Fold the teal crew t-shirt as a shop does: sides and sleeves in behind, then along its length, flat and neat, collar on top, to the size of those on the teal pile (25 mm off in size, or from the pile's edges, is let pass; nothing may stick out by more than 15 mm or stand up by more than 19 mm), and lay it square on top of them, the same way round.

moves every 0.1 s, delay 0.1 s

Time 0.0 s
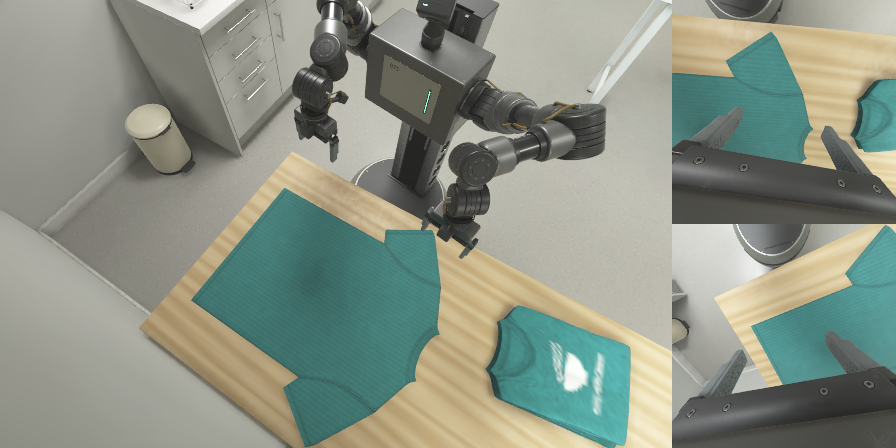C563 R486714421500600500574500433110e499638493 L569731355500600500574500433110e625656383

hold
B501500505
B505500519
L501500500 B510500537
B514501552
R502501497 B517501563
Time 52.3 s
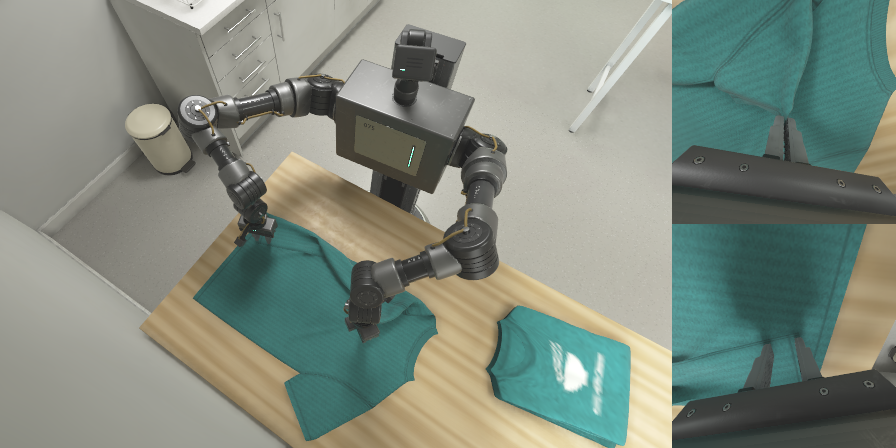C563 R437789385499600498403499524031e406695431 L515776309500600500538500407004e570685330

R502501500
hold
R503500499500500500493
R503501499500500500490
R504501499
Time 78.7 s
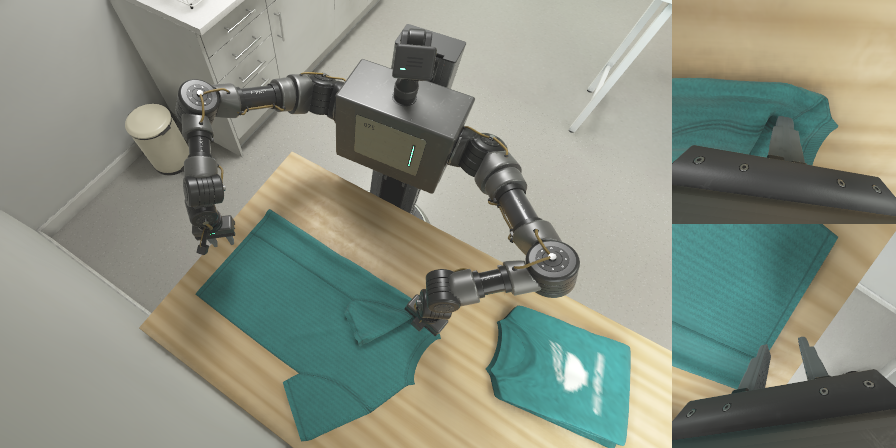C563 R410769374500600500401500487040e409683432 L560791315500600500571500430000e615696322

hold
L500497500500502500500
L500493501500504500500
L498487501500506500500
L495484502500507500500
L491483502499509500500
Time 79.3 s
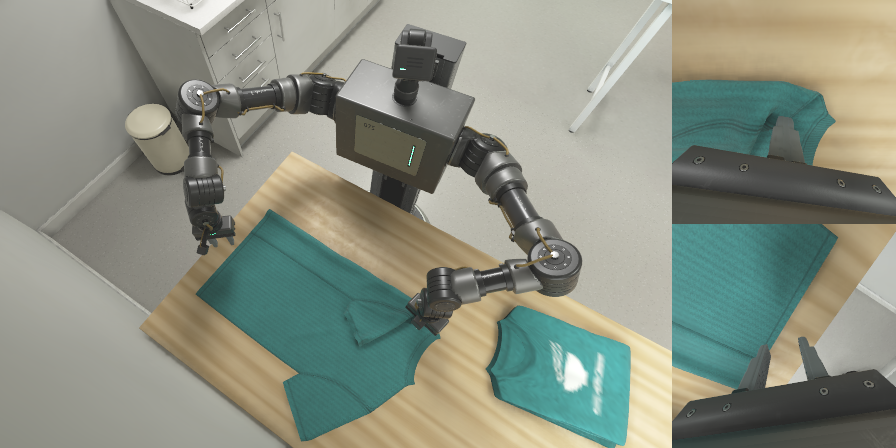C563 R410769373500600500401500487040e409683432 L560787315500600500567500426000e615694323

L489485503500509500500
L487489504500509499500
L485491504500508499500
L486494504500507500500
L488496503500505500500
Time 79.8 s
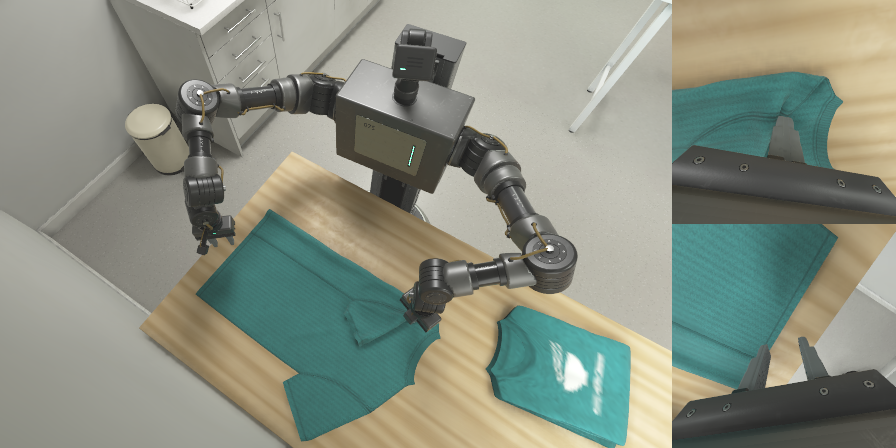C563 R410769373500600500401500487040e409683432 L553781316501600500555499417000e609689323

L494498502500503500500
hold
L500500500
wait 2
L500503500
L500506500
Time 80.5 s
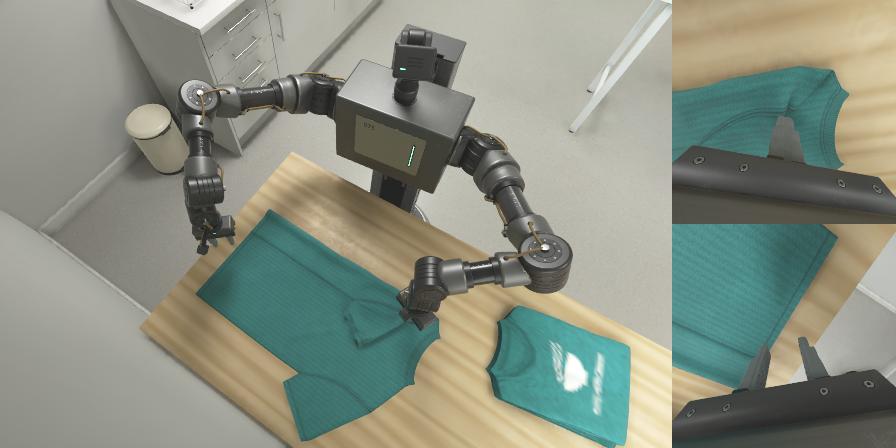C563 R410769373500600500401500487040e409683432 L552781317501600500553499415000e608689323

L500509500
L500511500
L500513500
L500513500e497504499
L500511500e498504499
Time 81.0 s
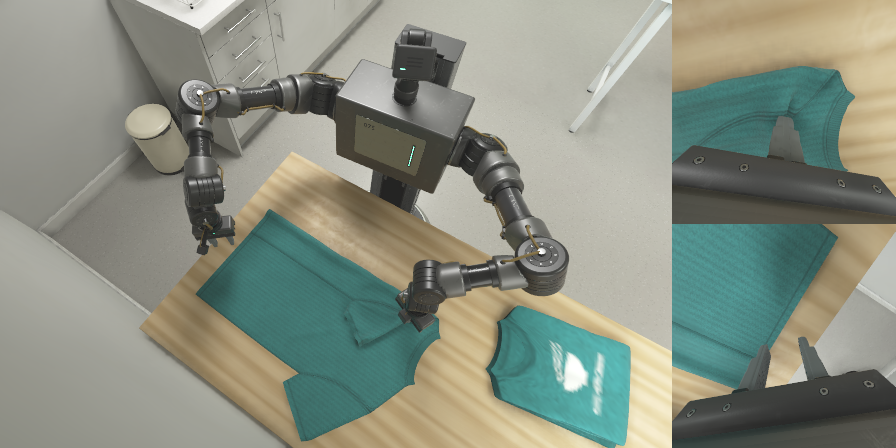C563 R410769373500600500401500487040e409683432 L552786317501600500553499415000e607692322

L500508500
L500504500
hold
hold
hold
L501501501
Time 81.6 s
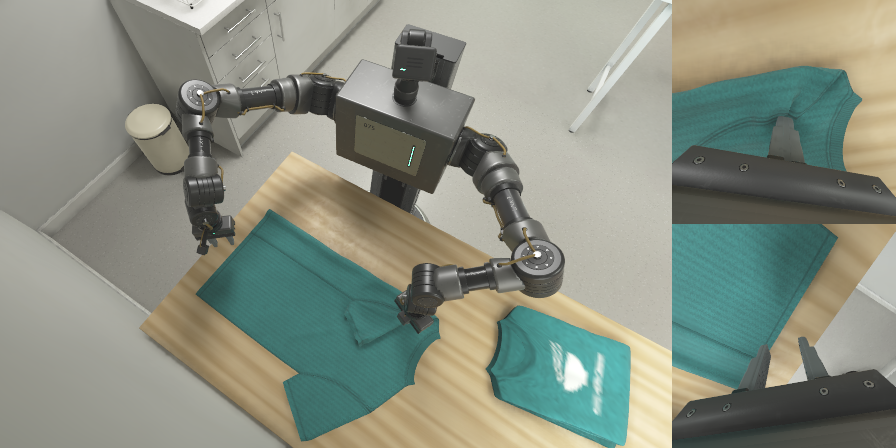C563 R410769373500600500401500487040e409683432 L552789317500600500553499415000e606693322

L501502501
L500502500
L500502500
L500502500
L500503500
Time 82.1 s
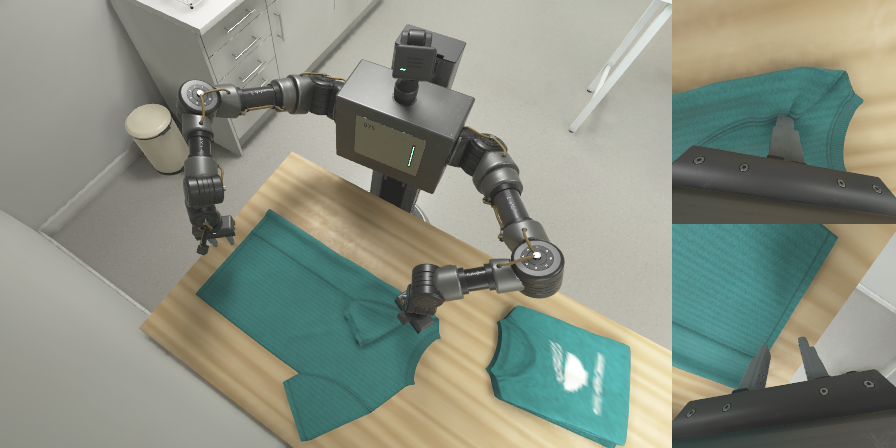C563 R410769373500600500401500487040e409683432 L552789317501600500553499415000e606694322

L500503500
hold
L500502500
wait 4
L500496500500502500500
L499490500500504500510
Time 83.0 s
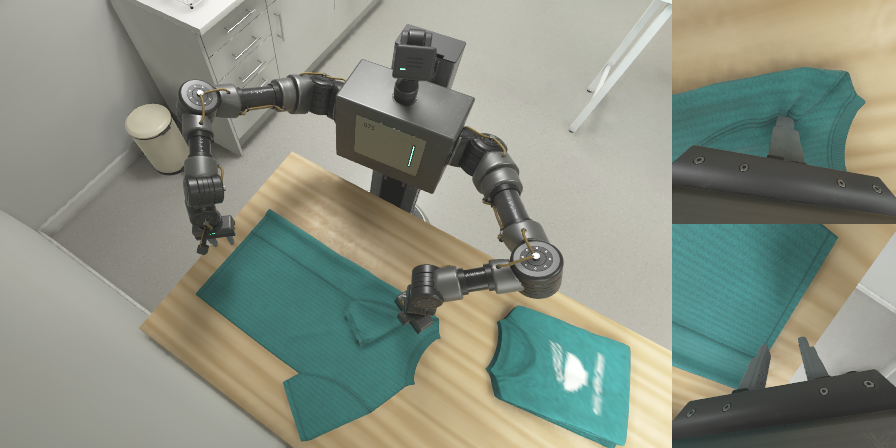C563 R410769374500600500401500487040e409683432 L552790317500600500553499415000e606694322

L498483499500506500508
L497478499500508500510
L494476498500510500500
L492478497500511500508
L489481495501511500500
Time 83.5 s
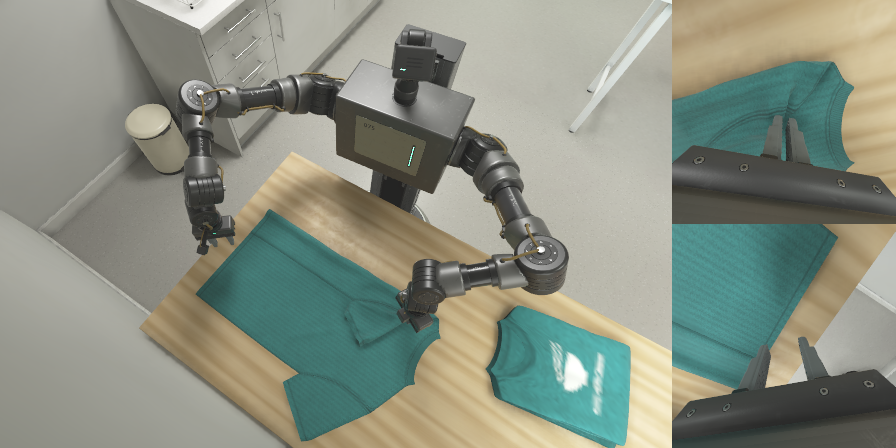C563 R410769374500600500401500487040e409683432 L550782316500600499543499410010e606690323

L487484494501511500504
L485488494500511500500
L484491494500510500500
L486494495500508501500
L489497496500506501500
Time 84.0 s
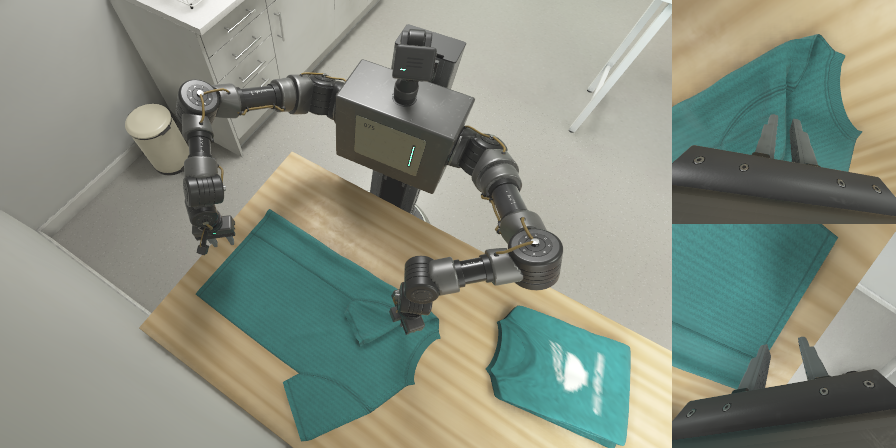C563 R410769374500600500401500487040e409683432 L543775314500600500525500403019e599685324

L494499497
hold
hold
hold
B504500496
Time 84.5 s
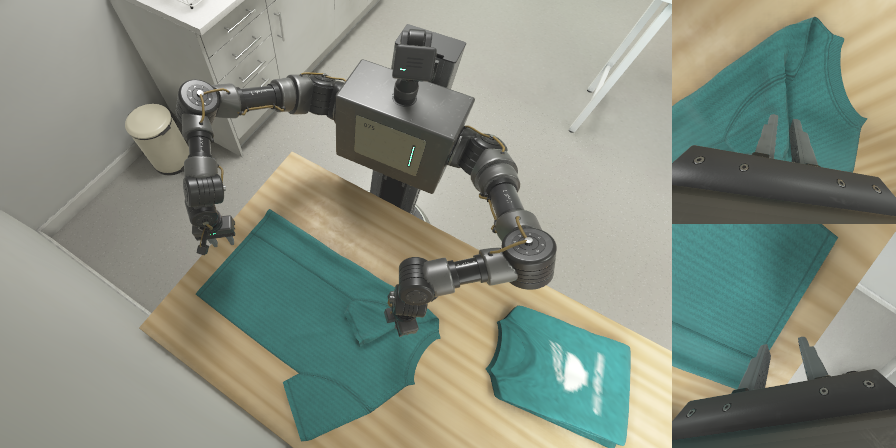C563 R410769373500600500401500487040e409683432 L541775313499600500521500402019e598685324

B515500484
B531499468
R497503499 L496502498 B545498453
R495504498 B554497445
R497502500 B556497443
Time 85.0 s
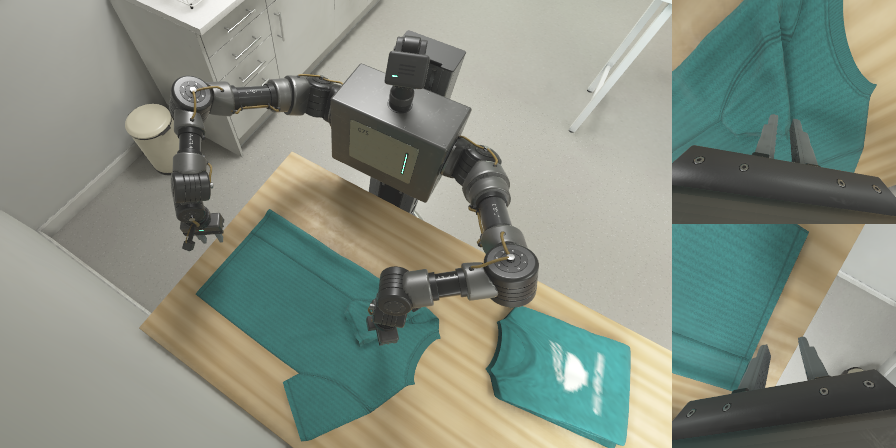C563 R395769377499600500400499497040e398683436 L519775302499600500511500401019e572685305

B551498448
R502498502 B542498458
B527499472
R502498501 B512500487
R503498500 L504498501
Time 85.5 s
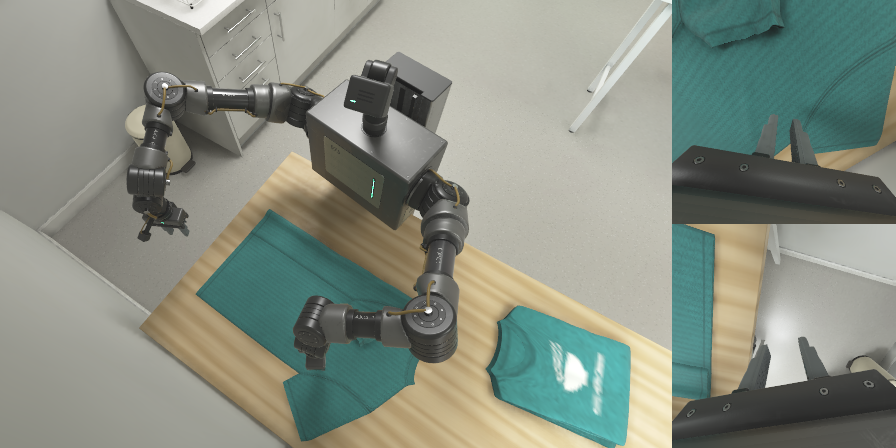C563 R372770383500600500401500512040e387683441 L484775291500600501496501400019e542685289

hold
hold
hold
hold
hold
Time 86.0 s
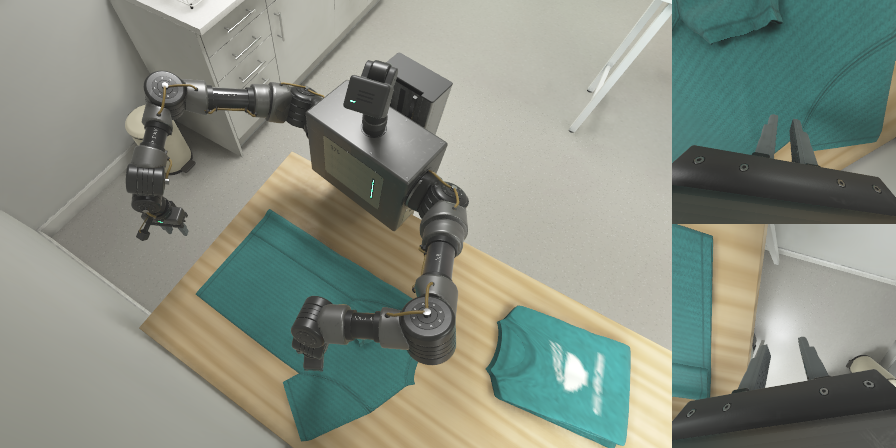C563 R373769383500600500401500513040e386683441 L484775291499600500496500400019e542685288

hold
hold
hold
R500500499 L500500499
R503500496500498500500 L500499496500501500500
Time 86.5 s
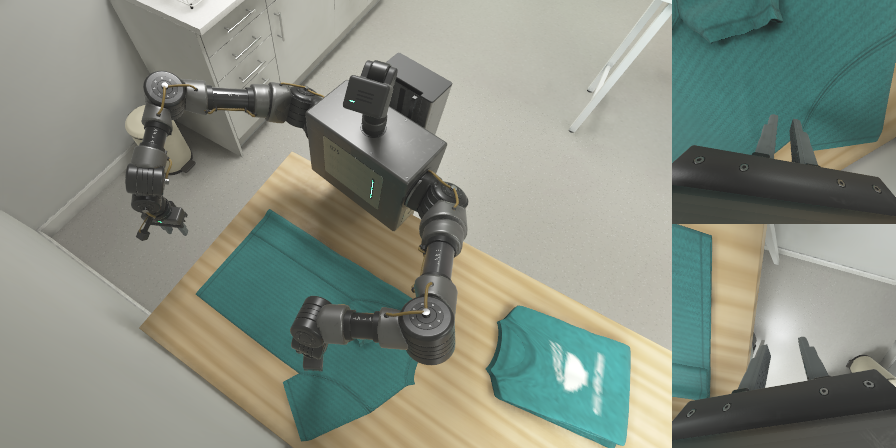C563 R373770384500600500401500513040e386683441 L484775291500600500496500400019e542685288

R506499492500496500500 L501498491500502500503
R511499486500494500500 L500498483500503500500
R514500480500492500500 L500497476500504500505
R518500474500489500500 L500497470500506500500
R520500469500486500500 L500496465500508500500
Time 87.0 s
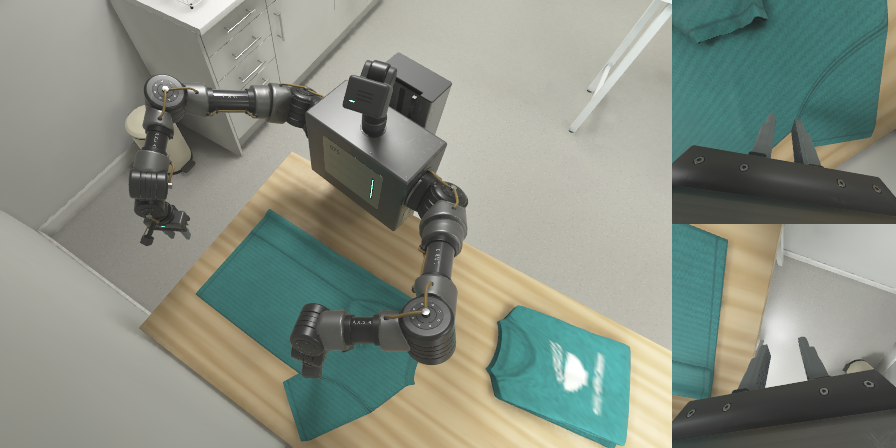C563 R376769379500600500400500505040e388682437 L484774286500600501492500400024e542685288

R522500467500484500500 L499497463500509500500
R522502468500483500500 L499498463499509500503
R520503470500483500500 L499499465499508500500
R518504471500483500500 L498499466499509500500
R516504473500483500500 L498500469499509500500
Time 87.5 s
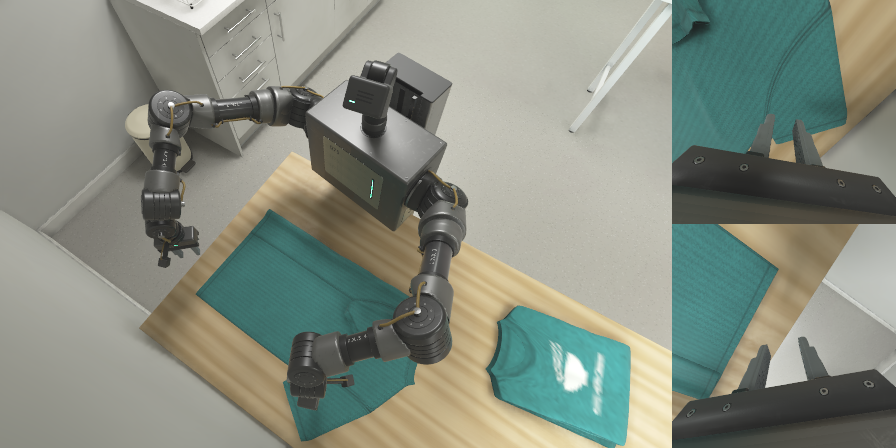C563 R387770362500600501403500477040e395682419 L483772267500600501477501403027e538686289

R515505475500483500497 L498501471499509500503
R513506477499483500500 L498503474499509500500
R512506479499483499500 L498504476500509500500
R510507481500483499500 L498505478500509500500
R508508483500484500500 L498505480499509500504
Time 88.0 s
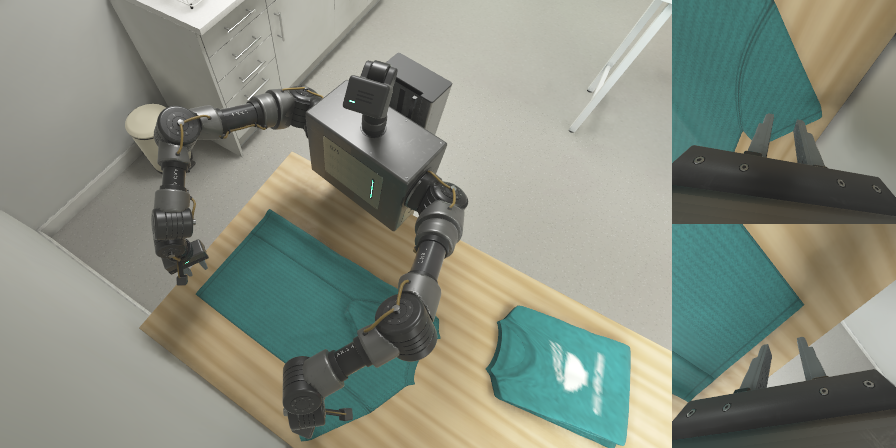C563 R393773351500600500413500450037e401684409 L482774254500600501462501407030e530690291

R506509485500484500500 L498507482499509500500
R505509487500483500500 L497508485499508500500e482517504
R502510489500483500500 L497509488500508500500e485519503
R501510491499485500500e504509491 L497510491500508500500e486517503
R500509494499487500500e501509494 L498509492499507500500
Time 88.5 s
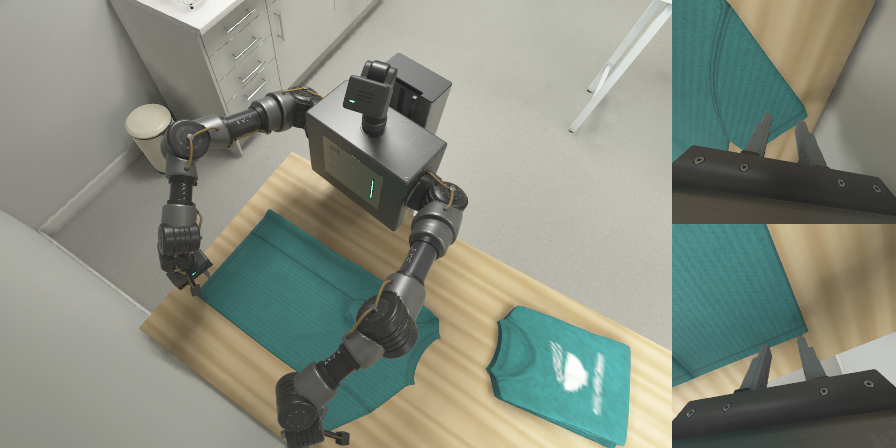C563 R395778344500600501431501428037e406687402 L481777246500600500449500414034e522697293

R500507496499489500500 L497507495499506500503
R500506498500492500500 L499505497500504500500
R500504498500495500500 L499504499500503500500
R499502499
hold
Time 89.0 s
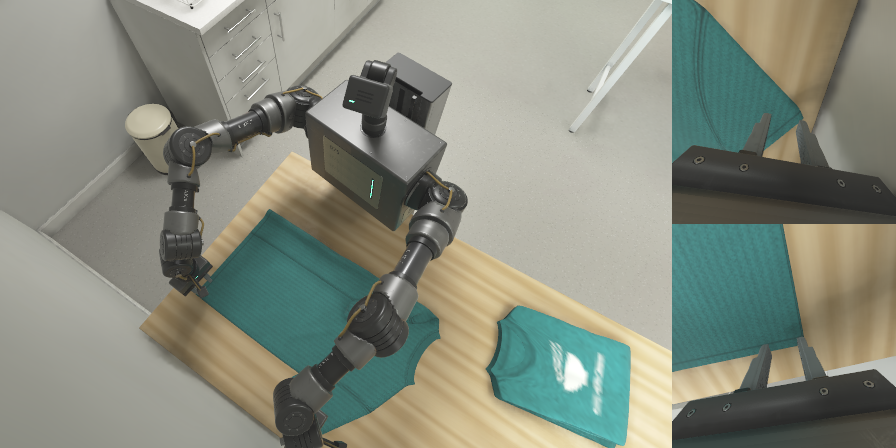C563 R396781342500600500442500419037e406689400 L480780244500600500442500418037e520700294

hold
hold
hold
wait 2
R500503500 L500503500
R499507500 L499506500
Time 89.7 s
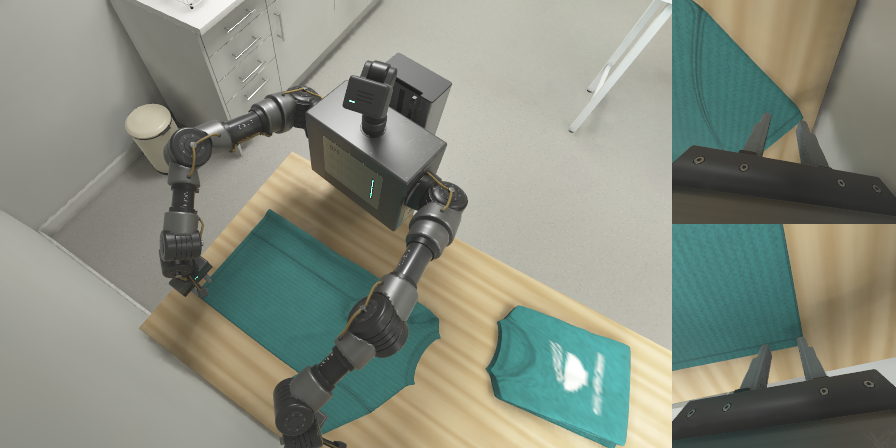C563 R395781342500600500442500419037e406689401 L480781244500600500442500418037e520700294

R498511500 L498511500
R498513500 L497514501
R498515500 L497515501
R498515500e497514498 L497514501
R498512500e497514499 L498512500e494514502
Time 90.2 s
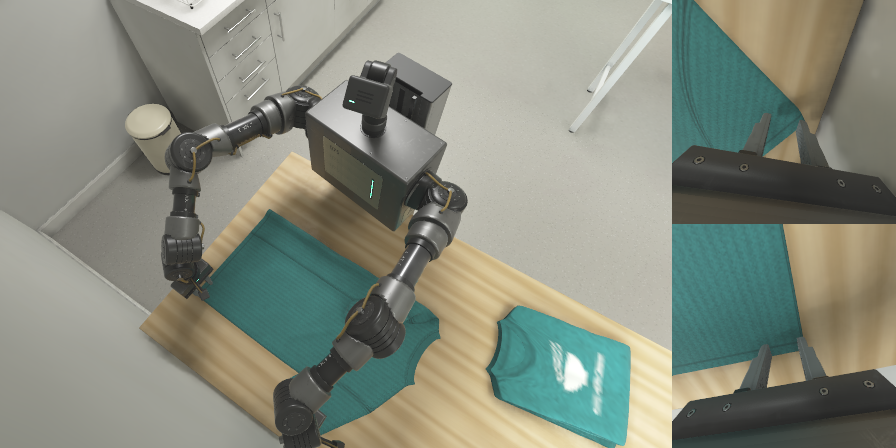C563 R394787342500600500442500419037e405694400 L479787244500600500442500418037e518704294

R499509500e497512500 L498509500e494512502
R499505500 L499505500e496509502
Le499503501
hold
hold
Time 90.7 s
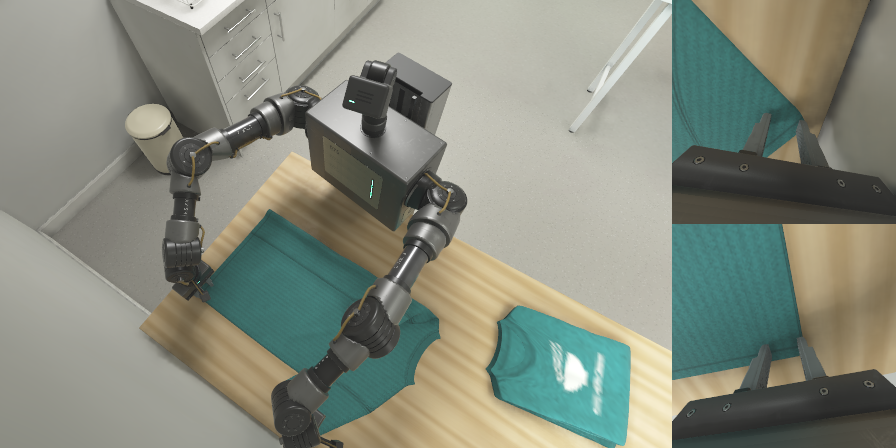C563 R394790342500600500442500419037e404697399 L478790244500600500442500418037e517708295

hold
L500501500
R500502500 L500502500
R500503500 L500503501
R500504500 L500504501
R500503500 L500504500
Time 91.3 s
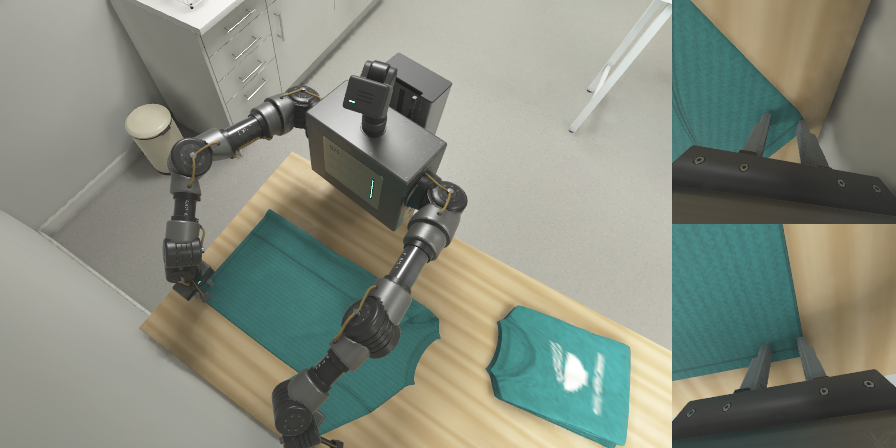C563 R394791342500600500442500419037e404698399 L478790245500600500442500418037e517708295

R500503500 L500504500
R500504500 L500504500
R500504500
R500504501500500500494 L500504501500500500495
R501504501 L501504501
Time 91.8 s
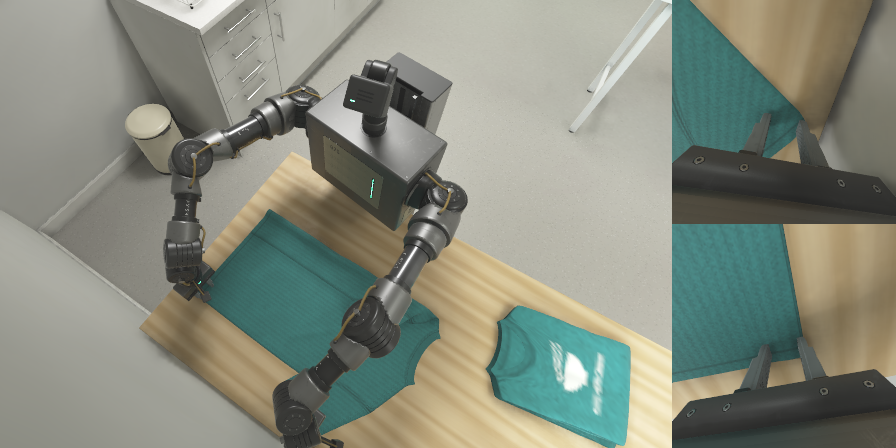C563 R394791342500600500442500419037e404698399 L478791245500600499442499418033e517709295

R501504502500500500490 L501504502500500499495
R502503503500500500490 L502504502
R501504502500500500497 L502504502501500500496
R501504502 L502504502501500500500
R501503502500500500495 L502504502500500500496
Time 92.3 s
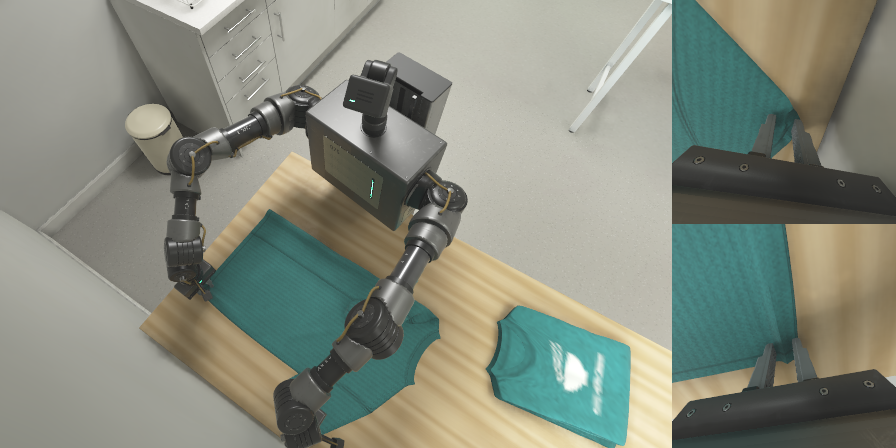C563 R395791343500600500442500419024e404698400 L479791245499600500442499418024e519708293

R501503503 L502504503500500499500
R501504502500500500497 L502504503501500499495
R502504502
R502504502501500500495 L502503502500500500496
R502503503 L502504503
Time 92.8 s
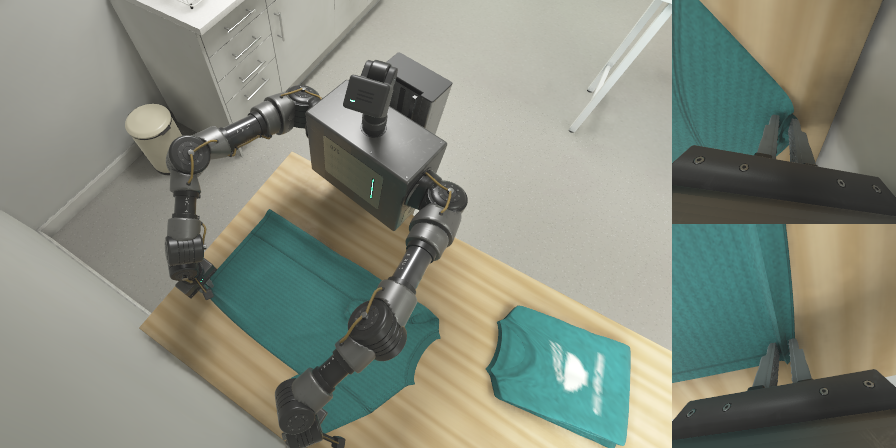C563 R395791344500600500442500419011e403697401 L479791247500600500442500419012e521707292

R501503502500500500497 L502504503500500500497
R501504503 L502504502
R501504502500500500497 L502504502501500499497
R502503503 L502503503
R502503503 L502504502
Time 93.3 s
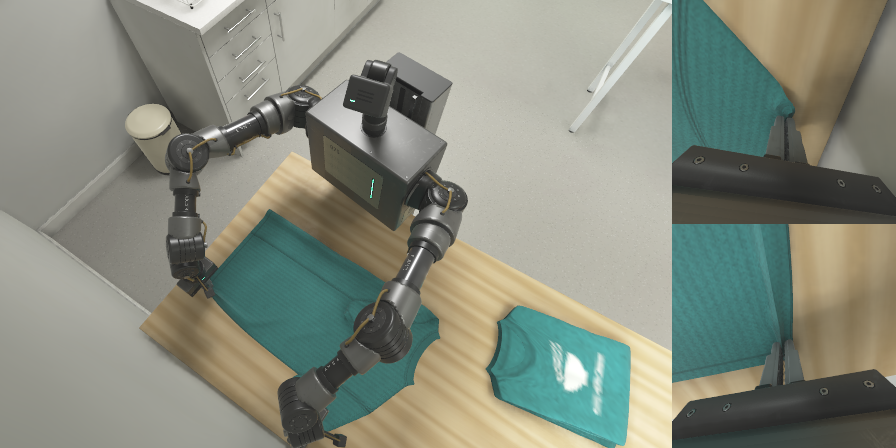C563 R396791345500600500442500419005e402697402 L480791248500600500442500419002e523706291

R502504503 L503504502
hold
R501504501500500500490 L502504502
R501503501
hold
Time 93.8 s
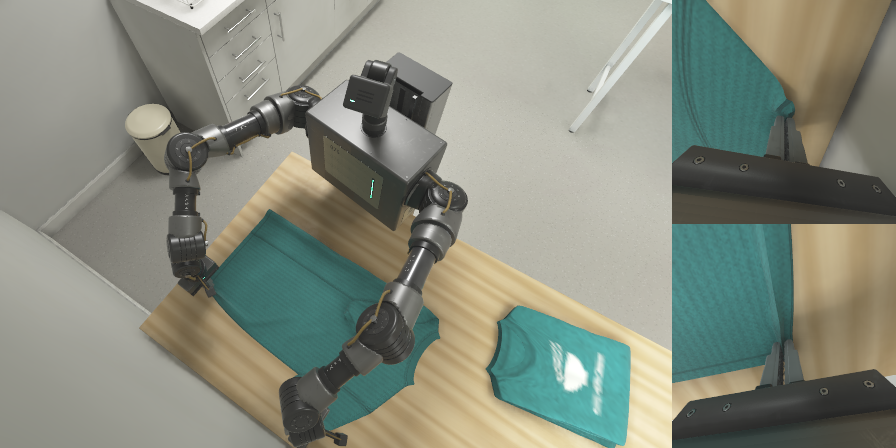C563 R396791346499600500442499419004e402697403 L481791248500600500442500419002e524705291

R500504501
hold
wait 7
R500503500501499499500 L501501501
R500501500 L501497501
R500499501500499500500 L501490501500500500500
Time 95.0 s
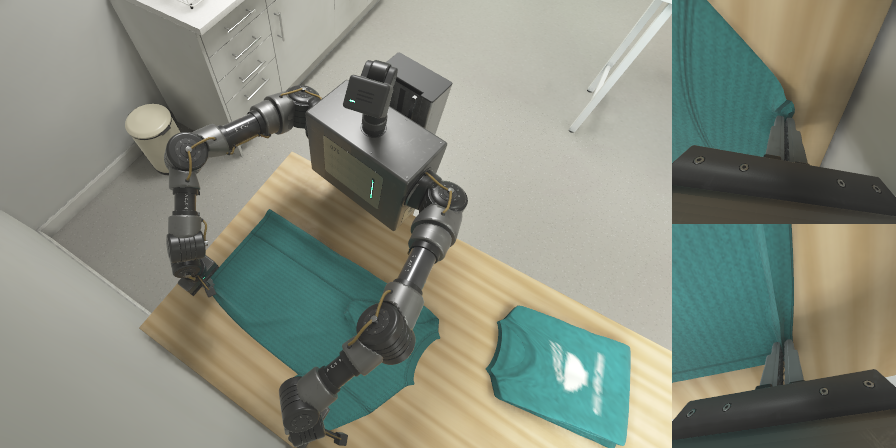C563 R397791346500600500442500418004e402697403 L481791248500600500442500419002e524705291

R501496501498500501500 L501483501499500500500
R501493502497500502500 L502475503498500501500
R501490502497500502500 L504471506498500501500
R502489502497500502500 L505468508498500502500
R503489502496500502500 L507468510498500501500
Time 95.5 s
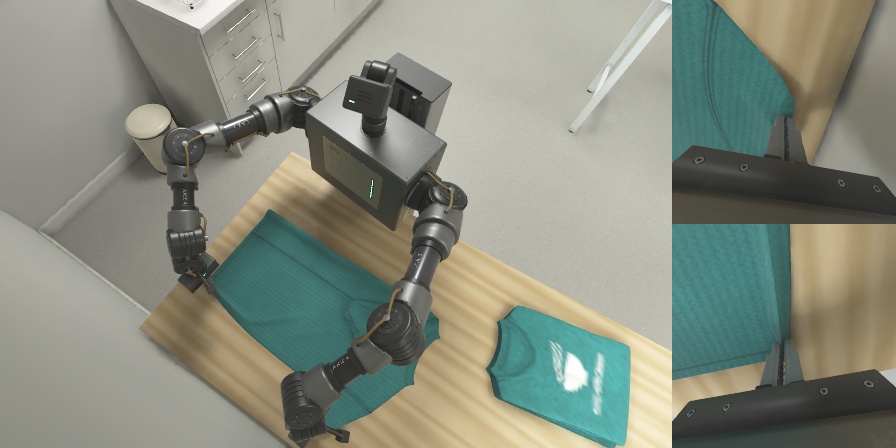C563 R397788346498600496442496418004e400694406 L482779250498600497442497419002e531696289

R503490504496500502500 L509468513498500501500
R503490506496500502500 L510469516498500501500
R503490506497500502500 L512471518498500502500
R504491506497500502500 L514473519498500502500e530474500
R505492506497500502500 L516475521498500501500e529472503
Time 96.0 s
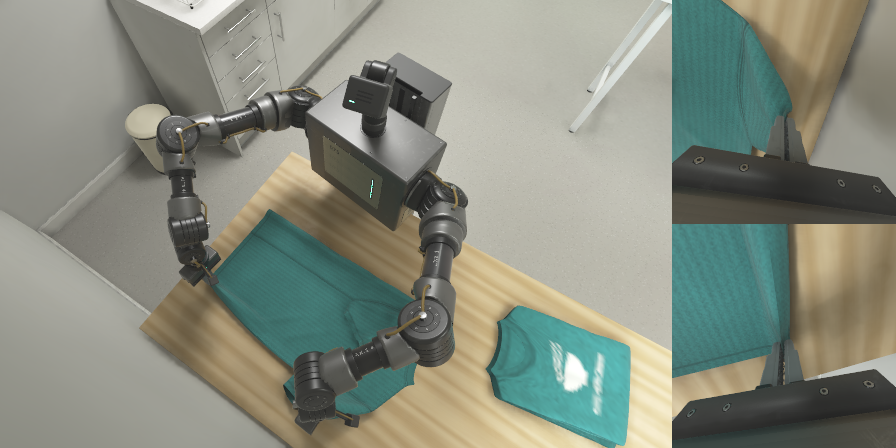C563 R398783348495599491443489419004e397691411 L486766257496600493442492419002e542687288

R505493507496500502500 L517477523498500501500e528476503
R505493508496500502500 L517479525498500501500e529480503
R505494508496500503500 L518481526498500502500e529478505
R506494508497500503500 L519484527e528480506
R506496509497500502500 L520486529499500501500
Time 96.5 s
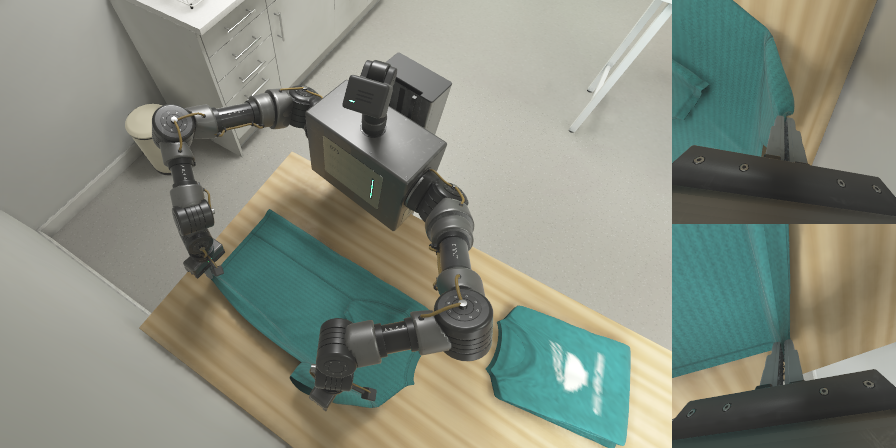C563 R401780352491598485443482420004e395687417 L495756268493599489442487419002e556675289

R506497509497500502500 L520489529498500501500
R505498508497500502500 L519492527498500501500
R505498507497500502500 L517495524499500501500
R504498506 L513497519
R503500504498500501500 L510499514500500500500
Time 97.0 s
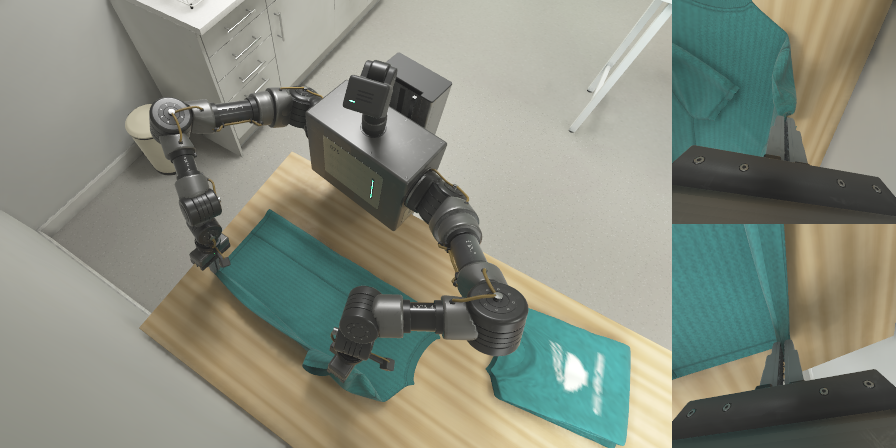C563 R403779356487597480444476421004e393686421 L504751281491599486443484420002e569671290

R502500503 L507500510499500500500
L504500506
L501500503500500500500
hold
hold
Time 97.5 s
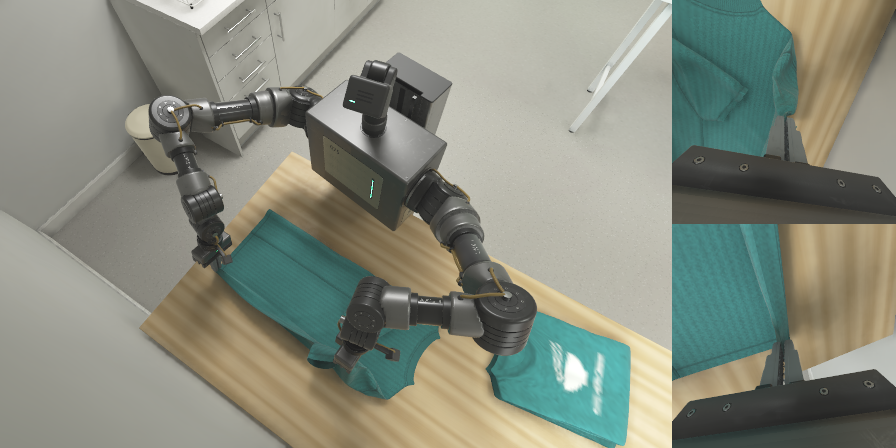C563 R404779357487597479444475421004e392686422 L506751284491599486443483420002e572671291

hold
hold
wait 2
R500500500499500501500 L500495500e502493504
R501500501498500501500 L500489500499500501500e503488507
R501500502497500502500 L500485501e503485509
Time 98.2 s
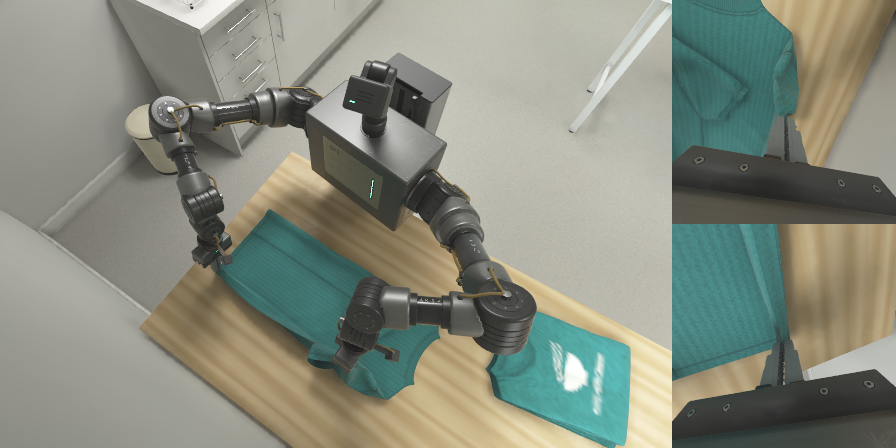C563 R404779356486597478444474421004e392686423 L506750284491599485443483420002e572669292

R501500503496500503500 L501486502499500501500e503487508
R501500502495500503500 L501487501499500501500e503489507
R502500502494500504500 L501487500
R502500503494500504500 L500487500499500500500
R502500503493500504500 L500487501498500500500
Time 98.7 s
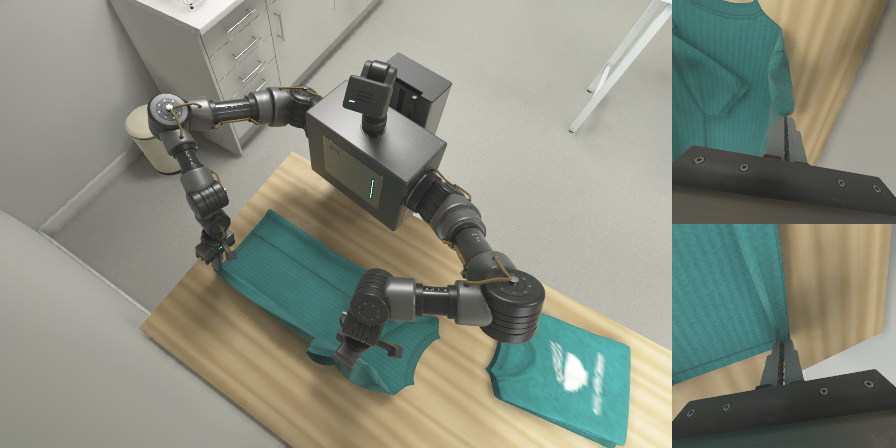C563 R405779357481594471446466423004e391686425 L506744285490598484443481420002e574664295

R501501503493500504500 L502492504498500501500
R502501503494500504500 L505498508
R502501503494500504500 L508501511498500501500
R503500502494500504500 L510502513498500502500
R502501503493500504500 L511502515497500502500
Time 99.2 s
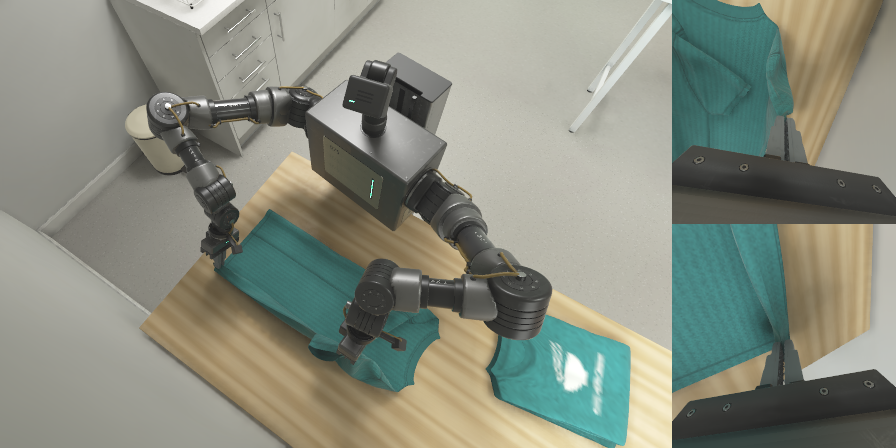C563 R406779359475588461448453428004e389687427 L509742288488597481444477421002e577663296

R502500503494500504500 L511502515498500502500
R502500503494500504500 L511502515497500501500
R501500502495500503500 L510503514498500501500
R501501502496500502500 L508503512498500501500
L506502509
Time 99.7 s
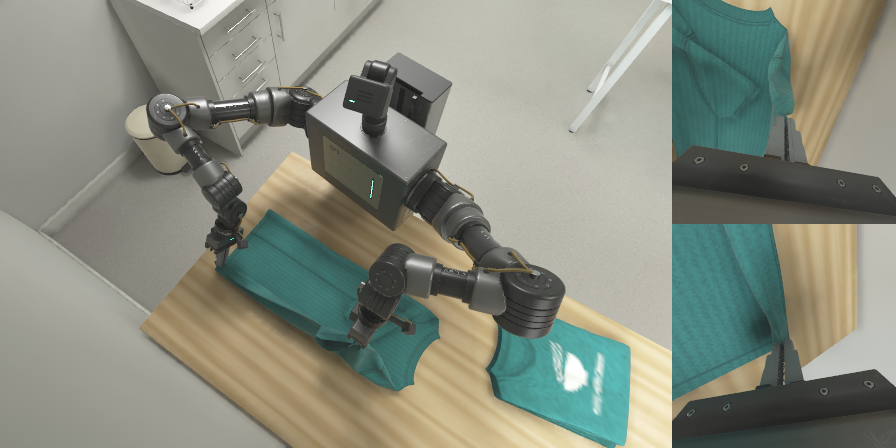C563 R407779360470583453451445433004e388689428 L514743295485596477444472422002e581663296

R500500501499500501500 L503501505499500501500
R500500500
hold
hold
hold
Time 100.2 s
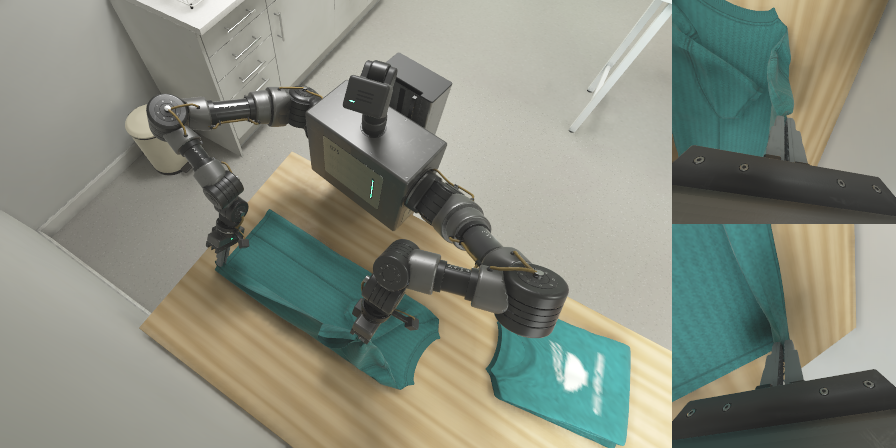C563 R407780360470583453452444433004e388689428 L515743296484596476445471422002e582663297

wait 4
R499500500
R498500499 L499500499 B498500501
R497500498 L497500498 B497500501
R497499497 L496500497e496497502 B495500502
R496499496 L495499496 B494500502
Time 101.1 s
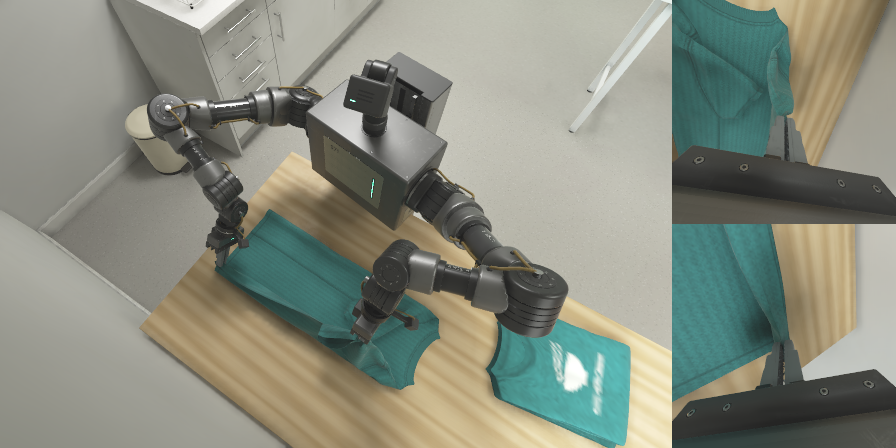C563 R407780360470583453452444433004e389690429 L515743296485596476445471422002e582663297

R494500495 L494499494 B492500503
R493500495 L493499493 B491500503
R491500494 L491500492500501500500 B490500504
R491499493 L490500492 B489500505
R490499492499501500500e500499501 L488500490 B488500505
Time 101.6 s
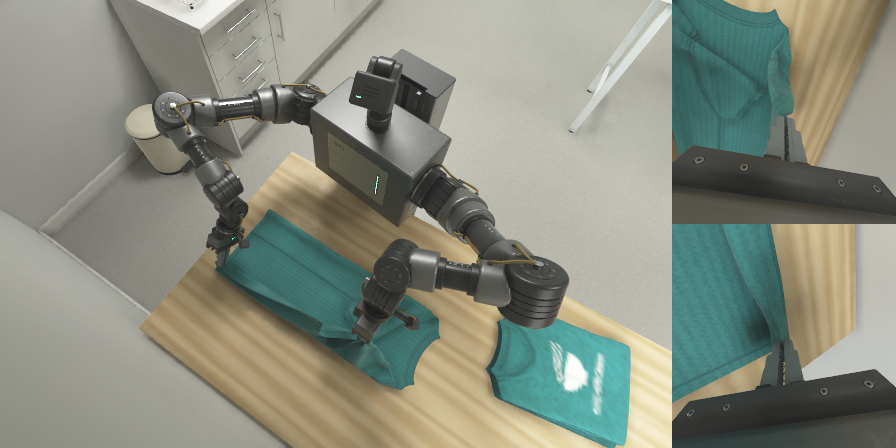C563 R407780360470583452452444432004e391691432 L515743296485596476445472422002e584663301

R489499492 L487499490 B486500505
R487499493 L486500489499501500500 B485500505
R487500493500501500500 L485499489 B485500505
R486500492 L484499488 B484500505
R485500491500501500500 L483500487500501500500 B484500505
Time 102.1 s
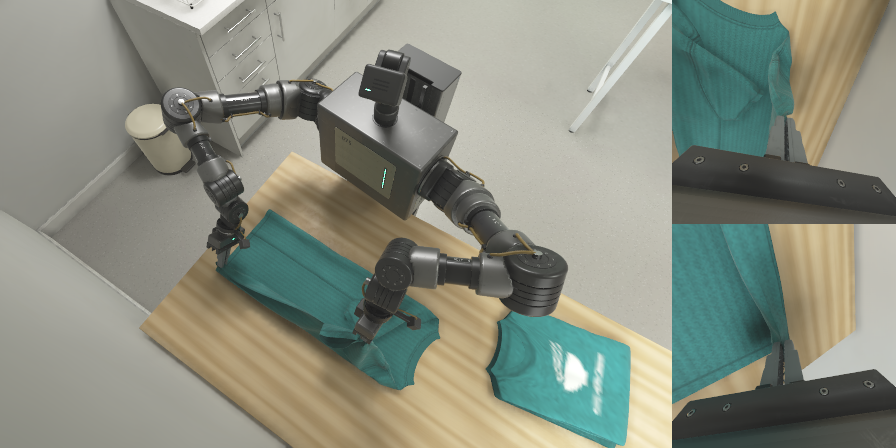C563 R408780359470583452452444432004e396692436 L516743296485596475445471421002e585663307

R485499491499501501500 L483500487 B483500506
R485499491 L483499487500501501500 B483500506
R485500491500501500500 L482500487500501501500 B482500506
R484500491500502500500 L482500487e484499500 B483500506
R485500491 L482500487499502500500 B483500506
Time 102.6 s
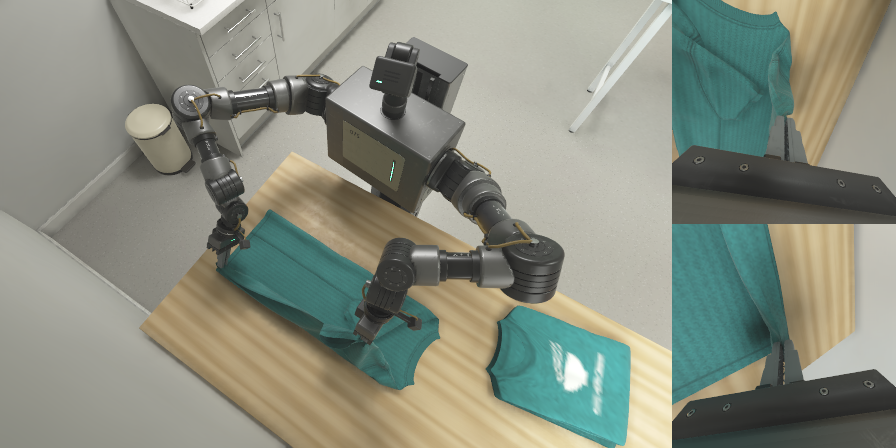C563 R408779359470582452452444433004e402693440 L516743296485596476446471421002e587664313

R485500492 L482500487 B483500505
R485499493500501500500 L482500488 B483500505
R485499493 L483499489500501500500 B484500505
R486500493500501500500 L484499489 B485500505
R486500493499501500500 L485500488500501500500 B485500505
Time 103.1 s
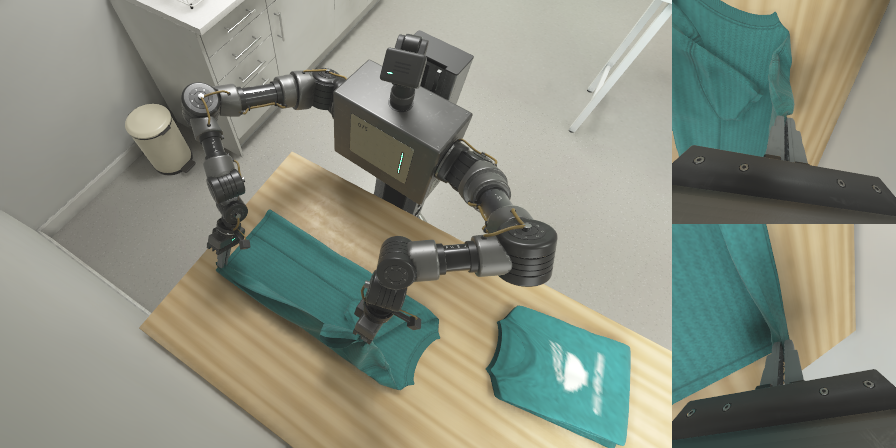C563 R408780359470583452453444432004e407695444 L516743296485596476445471421002e586665320

R487500493499502500500 L485500489 B486500504
R488499494 L486500491500501500500 B487500504
R490499495 L486499492 B488500503
R490500496 L487500492500501500500 B489500503
R491500497500501500500 L489500493499501501500 B491500503
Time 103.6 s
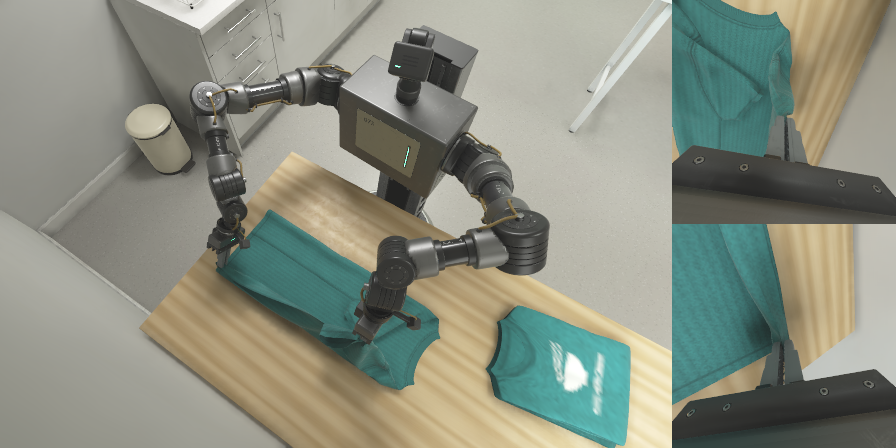C563 R408779359470582452452443433004e411696446 L516743296485596476445472421002e585666325

R492500497 L491500494 B493500503
R493500497 L492500495500501500500 B494500502
R494500498500501501500 L493500496500501500500 B495500501
R495500501 L494499498 B496500500
R497500502 L495499500
